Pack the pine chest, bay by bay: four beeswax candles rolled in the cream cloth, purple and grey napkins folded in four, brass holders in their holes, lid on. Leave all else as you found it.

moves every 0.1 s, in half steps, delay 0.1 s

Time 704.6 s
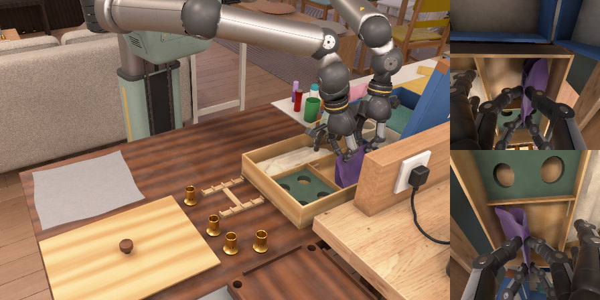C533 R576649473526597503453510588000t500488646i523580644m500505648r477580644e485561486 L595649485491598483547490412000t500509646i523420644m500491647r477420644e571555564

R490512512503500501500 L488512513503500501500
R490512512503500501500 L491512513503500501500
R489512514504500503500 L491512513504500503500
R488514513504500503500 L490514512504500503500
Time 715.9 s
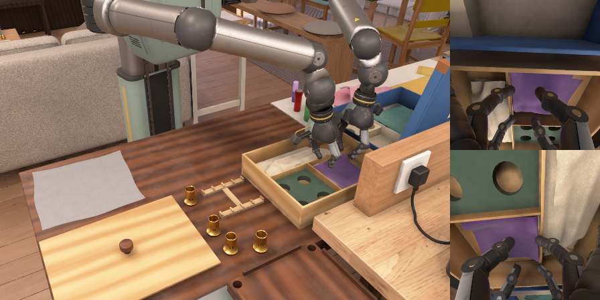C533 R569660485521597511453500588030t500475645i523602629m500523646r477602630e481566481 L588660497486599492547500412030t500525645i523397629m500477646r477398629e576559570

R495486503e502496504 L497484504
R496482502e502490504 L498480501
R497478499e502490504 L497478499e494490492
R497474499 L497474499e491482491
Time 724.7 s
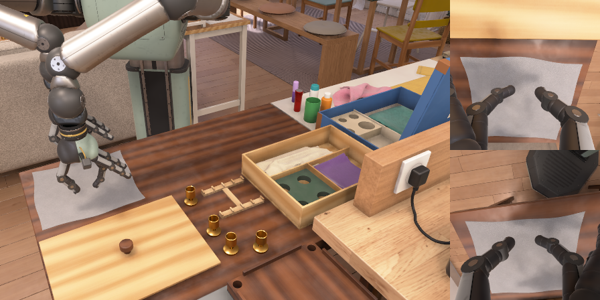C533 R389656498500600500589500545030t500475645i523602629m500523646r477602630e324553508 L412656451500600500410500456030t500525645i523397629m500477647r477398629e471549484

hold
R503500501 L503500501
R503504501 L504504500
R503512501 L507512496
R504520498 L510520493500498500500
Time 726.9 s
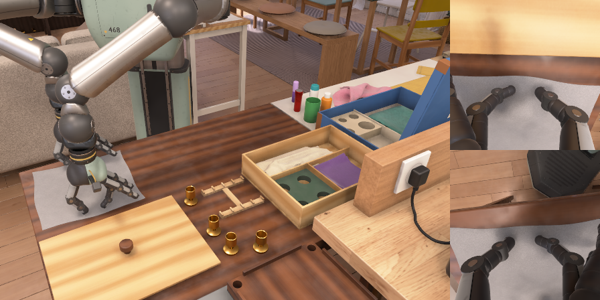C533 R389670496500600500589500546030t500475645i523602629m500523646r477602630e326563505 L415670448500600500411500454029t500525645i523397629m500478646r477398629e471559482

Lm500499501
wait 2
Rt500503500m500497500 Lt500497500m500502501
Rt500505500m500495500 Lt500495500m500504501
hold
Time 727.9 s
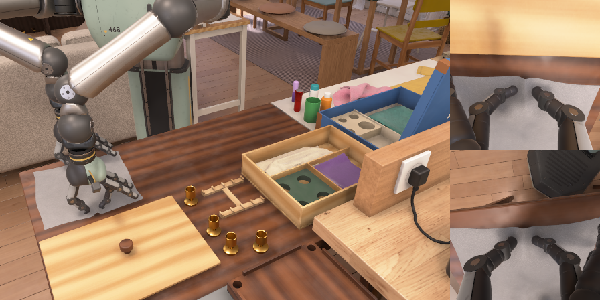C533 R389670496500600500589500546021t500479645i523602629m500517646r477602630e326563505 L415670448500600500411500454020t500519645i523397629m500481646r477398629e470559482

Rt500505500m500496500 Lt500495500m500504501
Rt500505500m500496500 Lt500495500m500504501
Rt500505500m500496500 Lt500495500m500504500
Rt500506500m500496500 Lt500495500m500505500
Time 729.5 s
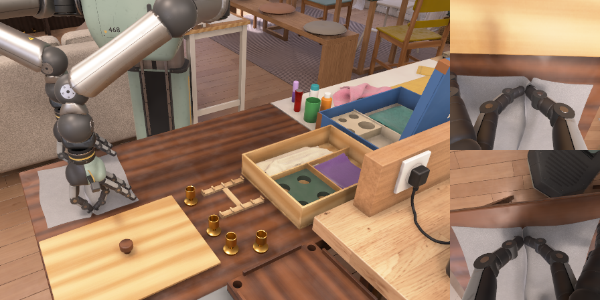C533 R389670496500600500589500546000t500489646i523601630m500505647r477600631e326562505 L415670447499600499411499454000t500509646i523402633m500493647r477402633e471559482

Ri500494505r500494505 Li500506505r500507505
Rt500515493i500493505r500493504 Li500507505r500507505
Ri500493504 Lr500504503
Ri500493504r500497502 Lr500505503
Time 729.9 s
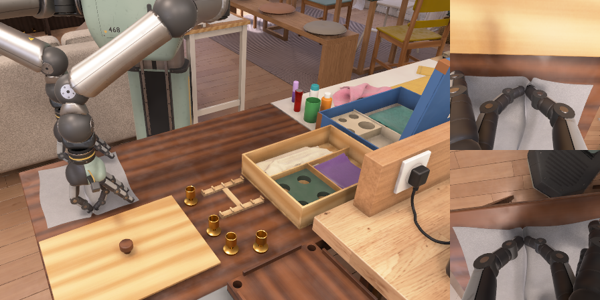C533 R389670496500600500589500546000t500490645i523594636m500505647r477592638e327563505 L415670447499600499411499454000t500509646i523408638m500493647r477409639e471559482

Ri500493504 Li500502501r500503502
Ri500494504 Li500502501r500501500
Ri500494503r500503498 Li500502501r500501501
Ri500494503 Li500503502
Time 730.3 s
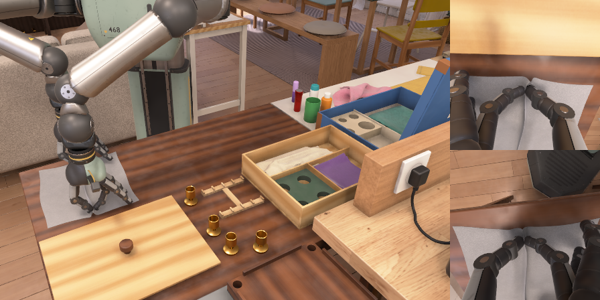C533 R390670496500600500589500546000t500490645i523585641m500506647r477586642e326563505 L415670447499600499411499454000t500509646i523412641m500493647r477413641e471559482

Ri500494503 Li500503502r500503501
Lr500499499
Li500501500
Lr500502501
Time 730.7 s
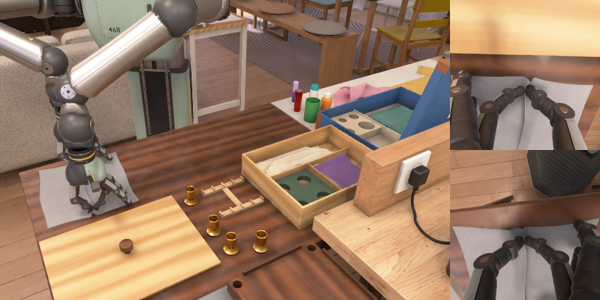C533 R390670496500600500589500546000t500490645i523579644m500506647r477586642e326563505 L415670447499600499411499454000t500509646i523415643m500493647r477415642e471559482

hold
Li500503501
Li500504502r500503501
Li500504502r500502501
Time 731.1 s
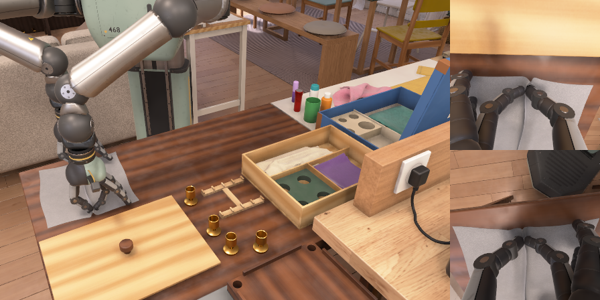C533 R390670496500600500589500546000t500490645i523578645m500506647r477586642e326563505 L415670447499600499411499454000t500509646i523416643m500493647r477417643e471559482

R501502502 L506504504i500504502r500502501
R501500502 Lr500503501
R501496502 L505498504r500502501
R501488502 L505490504r500502501
R499480503 L502480504r500502501
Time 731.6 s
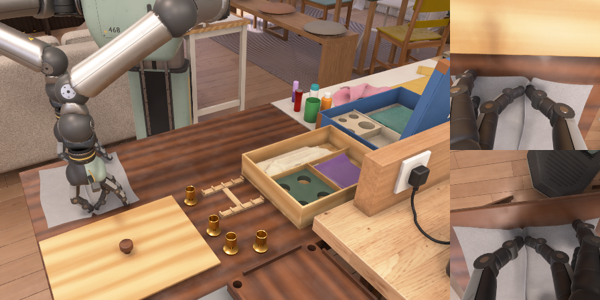C533 R390670496500600500589500546000t500490645i523578645m500506647r477586642e326563505 L415670448500600500411499454000t500509646i523421645m500493647r477421645e471558482

R502478504 L501476502
R502482504 L501480502r500501500
L503488501t500483492
R503496501
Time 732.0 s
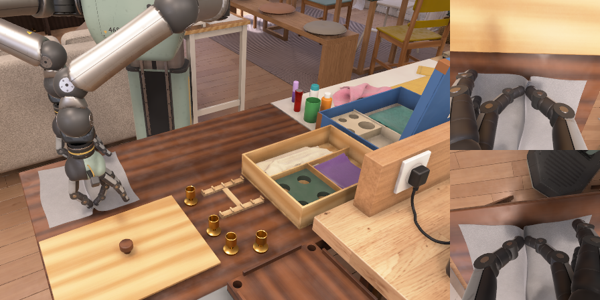C533 R389666496500600500589500546000t500490645i523578645m500506647r477586642e326560506 L415666448500600500411500454000t500509646i523422645m500493647r477422645e472556482

hold
hold
R501498502
hold
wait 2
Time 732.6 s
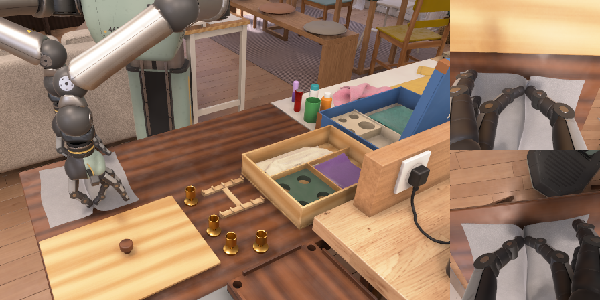C533 R389665496500600500589500546000t500490645i523578645m500506647r477586642e326560506 L415665448500600500411500454000t500509646i523422645m500493647r477422645e472556482

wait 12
R501498502
R501496502 L501496502
R501490502e503488501 L501490502
R501484502 L501484502e493488504
R501478502 L504476503
R502472504 L502470504
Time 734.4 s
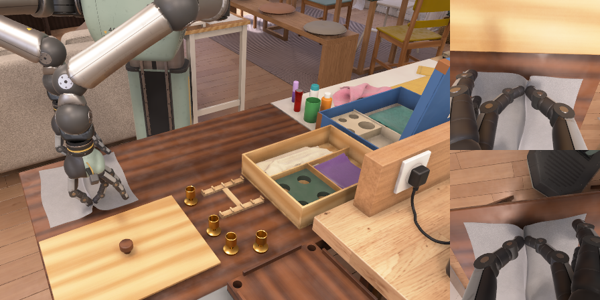C533 R389663496500600500589500546000t500490645i523578645m500506647r477586642e326558506 L415664448500600500411500454000t500509646i523422645m500493647r477422645e471554483

R502468504 L501468502
R503464501 L503464501
R503464501 L503464501
R501464502 L503462501
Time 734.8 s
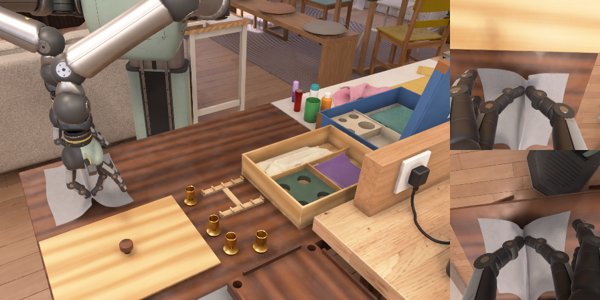C533 R389657496500600500589500546000t500490645i523578645m500506647r477586642e325554508 L415657448500600500411500454000t500509646i523422645m500493647r477422645e473549484

R501464502 L501462502
R502464504 L502464504
R501464502 L503464501
R501464502 L503464501
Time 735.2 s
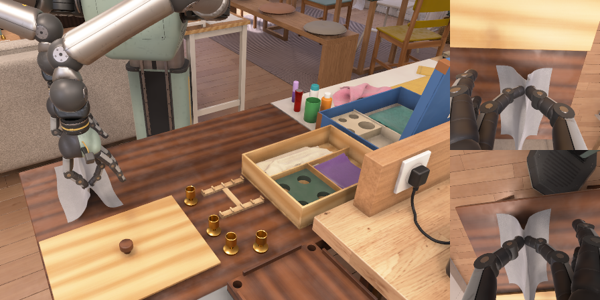C533 R389649496500600500589500546000t500491645i523578645m500506647r477586642e324549510 L415649448500600500411500454000t500509646i523422645m500493647r477422645e474544485

R501464502e504464512 L503462501
R501464502e510448515 L504464503
R501466502 L502466504
R502468504 L501468502
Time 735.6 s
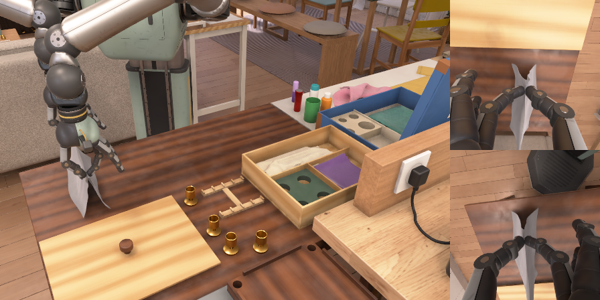C533 R389642496500600500589500546000t500491645i523578645m500506647r477586642e324541512 L415642447500600500411500454000t500509646i523422645m500493647r477422645e475540486

R501476502 L501476502
R500484500 L503484501
R503490501 L503490501
hold
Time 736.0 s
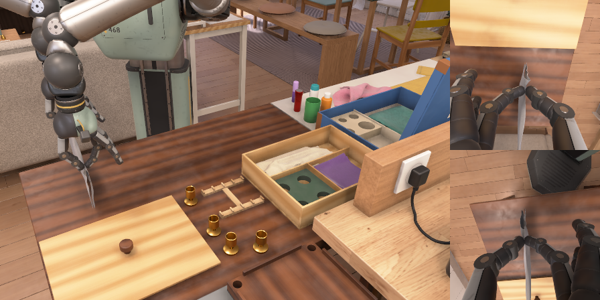C533 R389637496500600500589500546000t500491645i523578645m500506647r477586642e323538515 L415637447500600500411500454000t500509646i523422645m500493647r477422645e475537487

hold
R501498502
hold
hold
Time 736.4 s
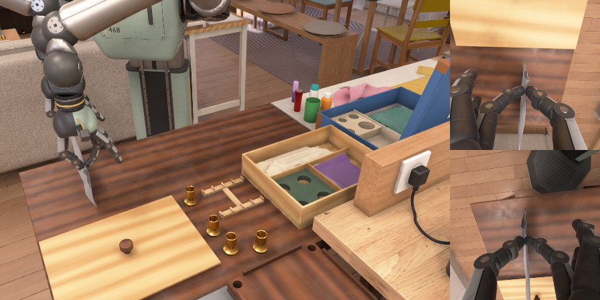C533 R389636496500600500589500546000t500491645i523578645m500506647r477586642e323537515 L415636447500600500411500454000t500509646i523422645m500493647r477422645e475537487

hold
hold
hold
hold
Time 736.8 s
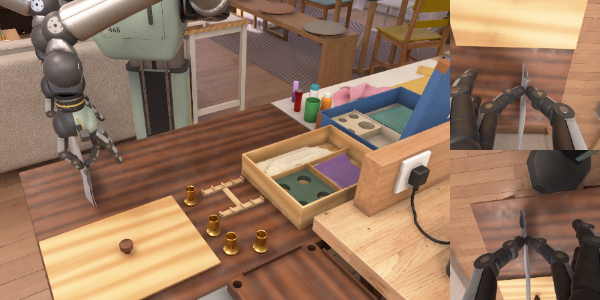C533 R389636496500600500589500546000t500491645i523578645m500506647r477586642e323537515 L415636447500600500411500454000t500509646i523422645m500493647r477422645e475537487

hold
hold
hold
hold
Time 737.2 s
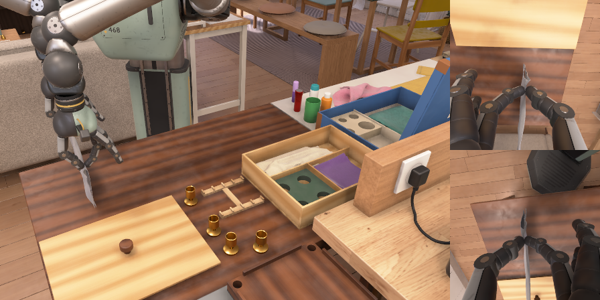C533 R389636496500600500589500546000t500491645i523578645m500506647r477586642e323537515 L415636447500600500411500454000t500509646i523422645m500493647r477422645e475537487

hold
hold
R504498503 L504498503
R505500504 L505500504
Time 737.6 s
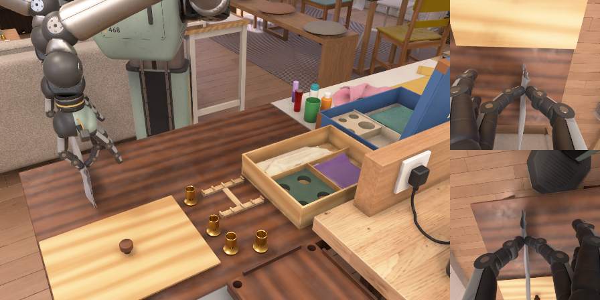C533 R389636496500600500589500546000t500491645i523578645m500506647r477587642e323537515 L415636447500600500411500454000t500509646i523422645m500493647r477422645e475537487

R507504505 L507504505
R511508508 L513508507
R516512510 L518512509
R522516511 L521514510
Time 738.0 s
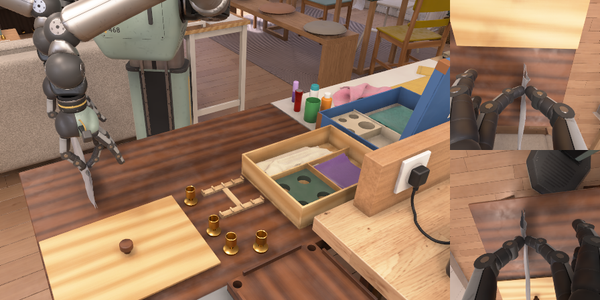C533 R390637497500600500589500546000t500491645i523578645m500506647r477587642e324538514 L416637448500600500411500454000t500509646i523422645m500493647r477422645e476537487

R522518513 L522518513
R522518513 L524518512
R523518515 L524518512
R525520514 L524518512
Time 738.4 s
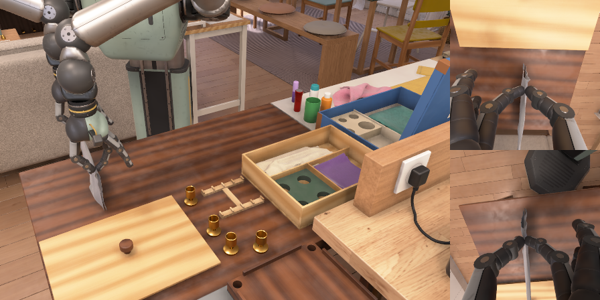C533 R395641499500600500589500546000t500491645i523578645m500506647r477587642e329540510 L421641450500600500411500454000t500509646i523422645m500493647r477422645e481538486

R525520514 L524520512
R522518513 L524520512
R522518513 L525520514
R523520515e528508484 L522518513
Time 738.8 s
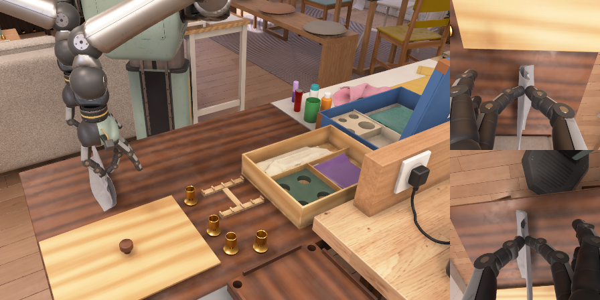C533 R399645501500600500589500546000t500491645i523578645m500506647r477587642e334543506 L425645452500600500411500454000t500509646i523422645m500493647r477422645e486540485

R523522515 L522520513
R521520514 L522520513
R520520512 L522520511
R522520511 L522520511
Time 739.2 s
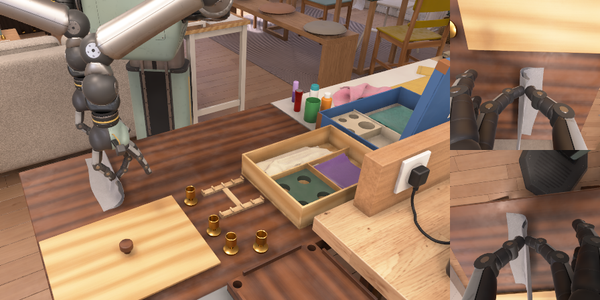C533 R405650504500600500589500546000t500491645i523578645m500506647r477587642e340545502 L431650455500600500411500454000t500509646i523422645m500493647r477422645e491542484

R522520513 L522520513
R522520513 L522522513
R521520514 L522520511
R521520514 L522520513
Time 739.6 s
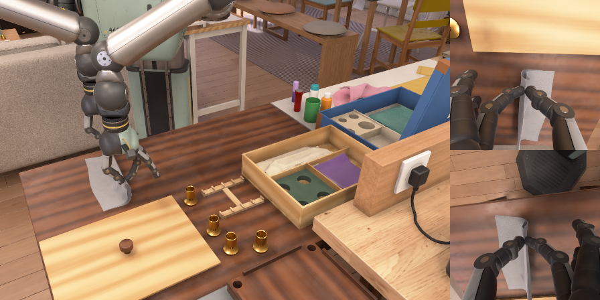C533 R409655507500600500589500546000t500491645i523578645m500506647r477587642e346549499 L435655458500600500411500454000t500509646i523422645m500493647r477422645e495544484

R521520514 L522520513
R522520513 L522520513e511506499
R522520513 L522518511
R523520515 L522518513
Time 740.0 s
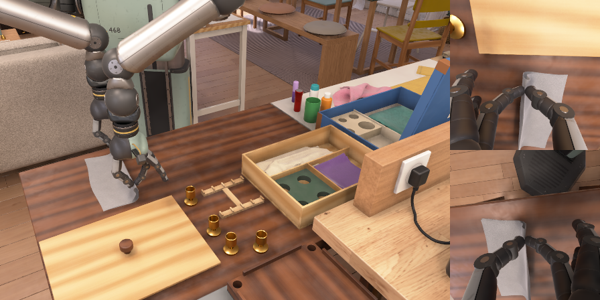C533 R414660509500600500589500546000t500491645i523578645m500506647r477587642e352553496 L440660460500600500411500454000t500509646i523422645m500493647r477422645e498546483

R521518514 L522520513
R521518514 L524518512
R522516513 L524516512
R521514514 L522514511
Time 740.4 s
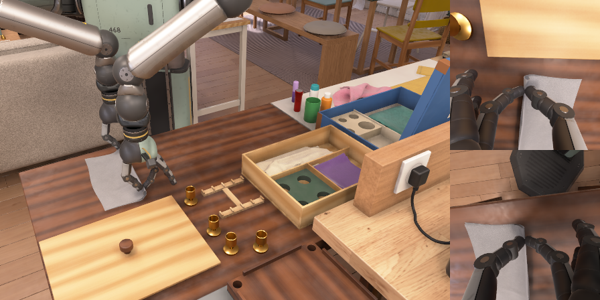C533 R419664512500600500589500546000t500491645i523578645m500506647r477587642e359557494 L445665463500600500411500454000t500509646i523422645m500493647r477422645e502548483

R518510513 L517510512
R512506510 L512506510e515516499
R505504506 L507502505e517520498
R502502504 L504500503e510518497
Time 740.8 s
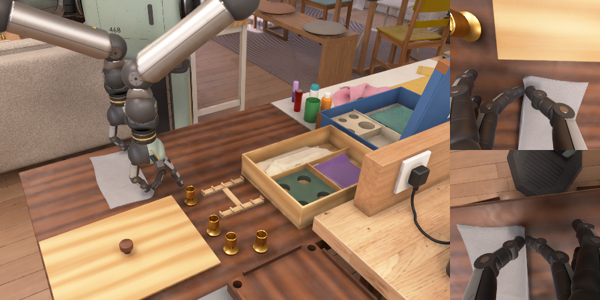C533 R423667514500600500589500546000t500491645i523578645m500506647r477587642e364559493 L449667465500600500411500454000t500509646i523422645m500493647r477422645e506550484

hold
hold
hold
Rt500510495i500502499m500482491r500504497 Lt500487494i500498499m500517492r500498499
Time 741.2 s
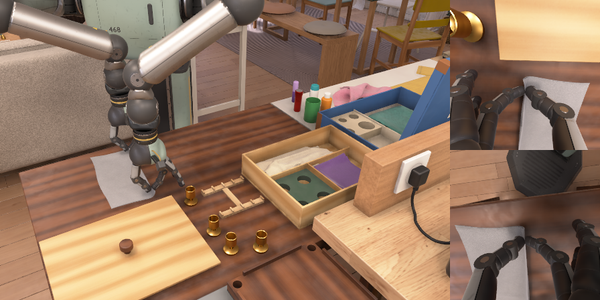C533 R424667514500600500589500546000t500491645i523578645m500506647r477587642e364560493 L449667465500600500411500454000t500509646i523422645m500493647r477422645e508552483

R502498504t500493500i500512494m500503498r500508494 L501498502t500505499i500489494m500497498r500488494
Rt500474500i500514492m500526500r500514489 Lt500525499i500482489m500475500r500481489
Rt500468500i500518489m500534499r500513490 Lt500531499m500466500r500482488
Rt500471500i500515490m500532500 Lt500528499i500487491r500487491
Rt500483499i500511491m500518499 Lt500518499i500490492r500491493
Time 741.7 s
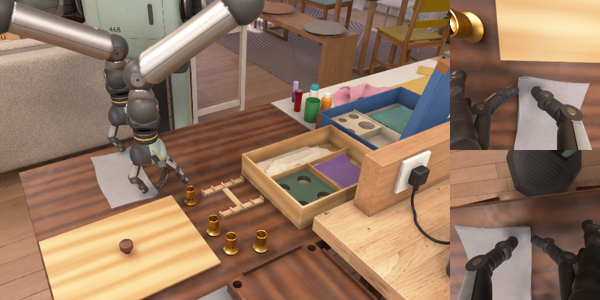C533 R424667514500600500589500546032t500474646i523591638m500523647r477593637e364560493 L450667465500600500411500454031t500525646i523407637m500476647r477406636e508552483

Ri500506495
Rm500502500r500503497
Ri500504496
Ri500502498
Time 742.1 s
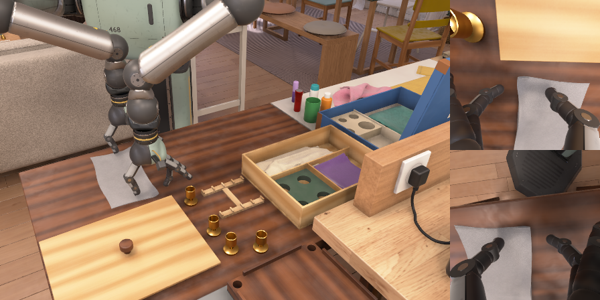C533 R424667514500600500589500546065t500458645i523601631m500541646r477596635e364560493 L450667465500600500411500454065t500541645i523398630m500459647r477397629e508552483

R501498502 L502498504
R505498504i500503498r500505496 L505498506
R508500507 L511498508
R513500509i500502498 L513500509
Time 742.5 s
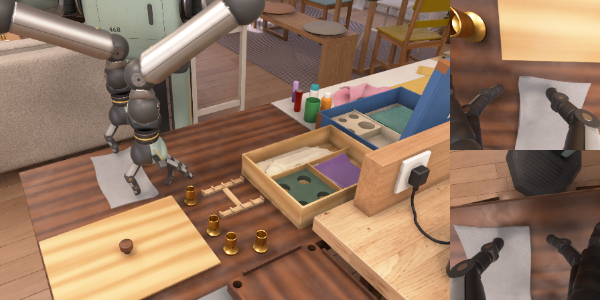C533 R424667514500600500589500546066t500457645i523602630m500541646r477596635e365560493 L450667466500600500411500454066t500542645i523397629m500459647r477397629e508552483

R516498510r500504497 L513500509
R514498511r500504496 L514498511
R515500512 L517498512
R517498512 L517498512
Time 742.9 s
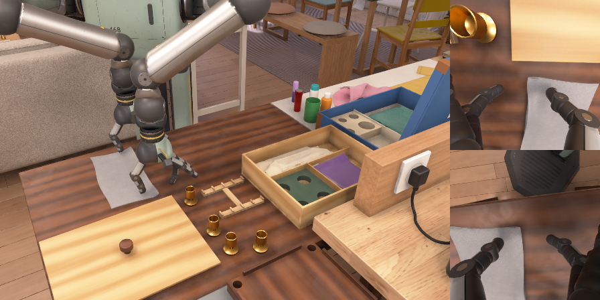C533 R428667516500600500589500546066t500457645i523603629m500541647r477601631e369560492 L454667467500600500411500454066t500542645i523397629m500459647r477397629e511552484

R516498510e518496500 L516498510
R516498510 L516498510
R513500509 L513498509
R509500509 L510498506
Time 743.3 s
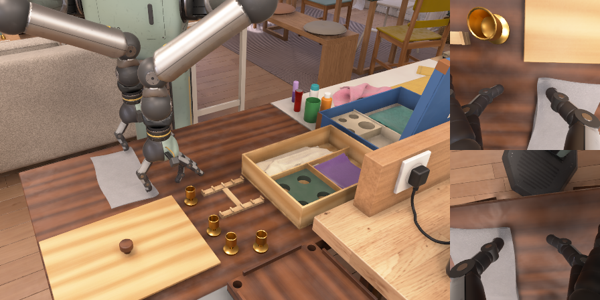C533 R432667518500600500589500546066t500457645i523603629m500541647r477602629e373560492 L458667469499600500411499454066t500542645i523397629m500459647r477397629e515551485

R505498506 L505498506
L502498504
hold
hold
L499498503
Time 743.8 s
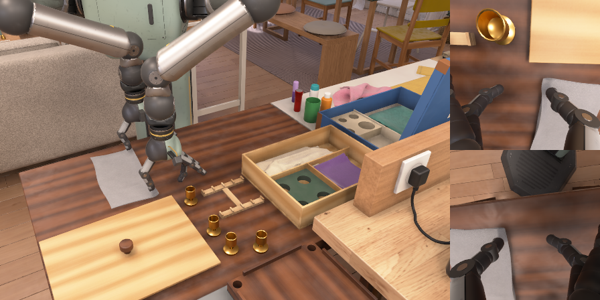C533 R433667519500600500589500546066t500457645i523603629m500541647r477602629e375561492 L459667470500600500411500454066t500542645i523397629m500459647r477397629e517551486

R499500503
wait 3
R496498502 L496498502
hold
L496498502
hold
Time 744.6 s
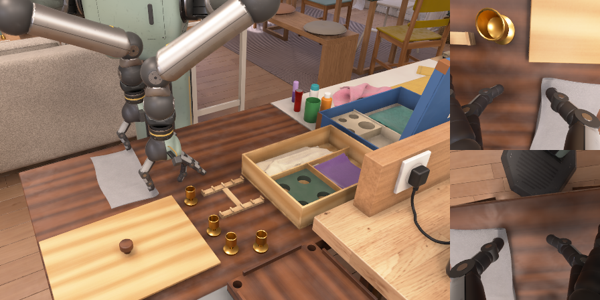C533 R433667519500600500589500546066t500457645i523603629m500541647r477602629e375561492 L459667470500600500411500454066t500542645i523397629m500459647r477397629e517551486

hold
R496494502500498500500 L499494503500498500500
R496488500500496500500 L500488504500494500500
R492480497497492499500 L501478506503492501500
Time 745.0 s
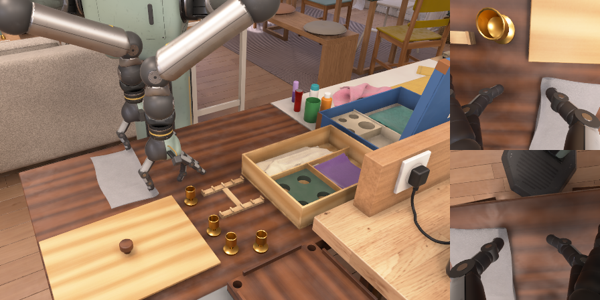C533 R432667519500600500588500547066t500457645i523603629m500541647r477602629e375560492 L459667470500600500411500454066t500542645i523397629m500459647r477397629e517551486

R488472495496490497500 L503470510503490501500
R484466490496484497500 L504464512503484501500
R478466484496480497500 L503464514504480503500
R474472480496478497500 L503472514504478503500
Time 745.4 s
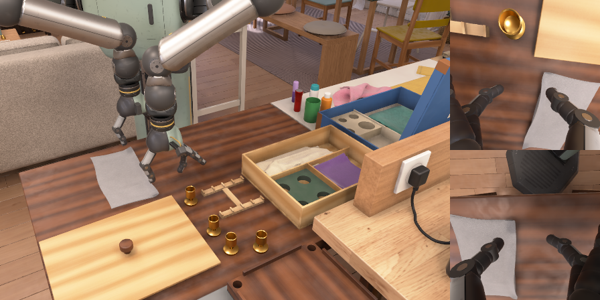C533 R430660516502600497583500556066t500457645i523603629m500541647r477602629e371556493 L459660472498600502417500444066t500542645i523397629m500459647r477397629e520548488

R474480475495474496500 L501480515504474503500
R473488473495472496500 L497486517504472503500
R471492470494472496500 L497492520504472503500
R473496469495472496500 L495496521504472503500e506502504
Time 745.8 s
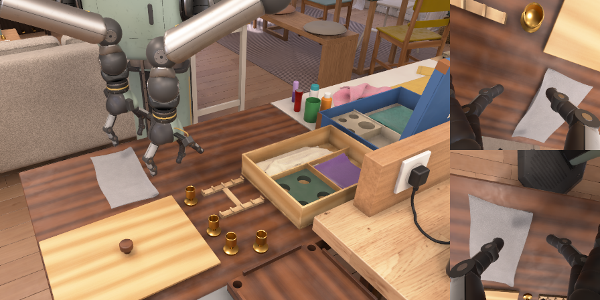C533 R424657510505600495570500571066t500457645i523603629m500541647r477602629e360551495 L460657475495600504430499429066t500542645i523397629m500459647r477397629e524547490

R476496470496470497500e454492512 L492496520504470503500
R477494467495470496500e454490515 L489494519504470503500
R479494468495472496500 L489494519502472504500
R480496470497472495500 L488496520502472504500
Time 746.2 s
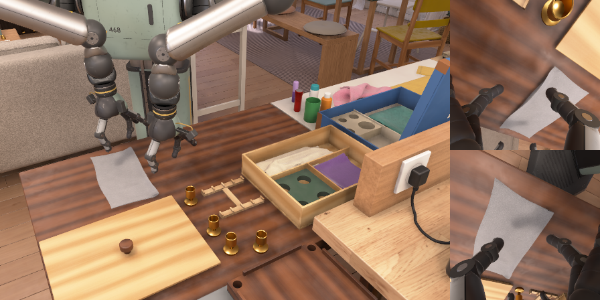C533 R420656504509599494555500584066t500457645i523603629m500541647r477602629e350549497 L458656478493600505445500416066t500542645i523397629m500459647r477397629e526548491

R483496471497470495500 L485496519502470504500
R483496471497470495500 L484496517502470504500
R485496470497472495500 L482496518502472504500
R487496471497472495500 L480496519502472504500
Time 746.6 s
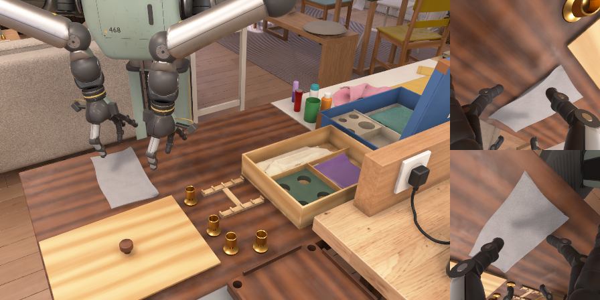C533 R415655496515599495532500595066t500457645i523603629m500541647r477602629e340550500 L455655482489599504468500405066t500542645i523397629m500459647r477397629e528550491

R490496471497470495500 L480496517500472504500
R490496471498470496500 L479496515500470504500
R494498474500472496500 L478498514501470502500
R494500476500470496500e495498503 L476500514501470502500e479500490
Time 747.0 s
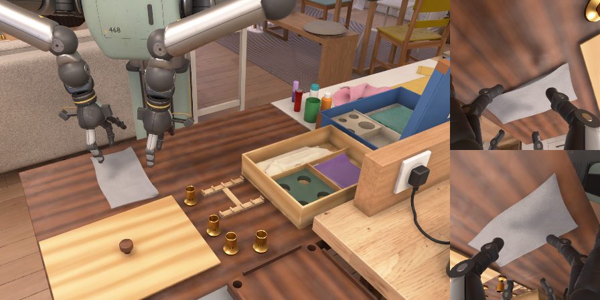C533 R413655489519598498511500599066t500457645i523603629m500541647r477602629e335550503 L450655485485599501490500401066t500542645i523397629m500459647r477397629e527551490

R494502476500470496500 L473502514501470502500
R499504476498472496500 L473504509499472503500
R501506479499472498500 L471506510500472500500
R503506480499470498500 L471506510500470500500
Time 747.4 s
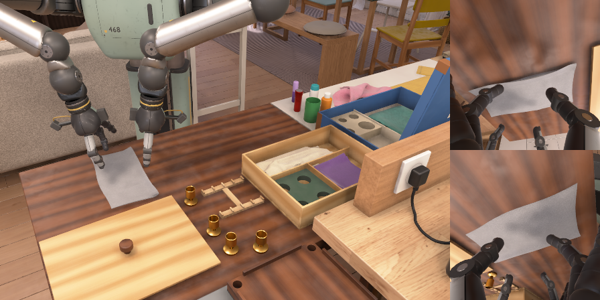C533 R413656484522598502488500599066t500457645i523603629m500541647r477602629e334550503 L444656487484599498512500401066t500542645i523397629m500459647r477397629e523552488

R502506481499470498500 L471506508500470500500
R503506483501470497500 L471506506500472500500
R504506487502472499500 L472506503500474500500
R502506490500478500500 L477504503500478500500
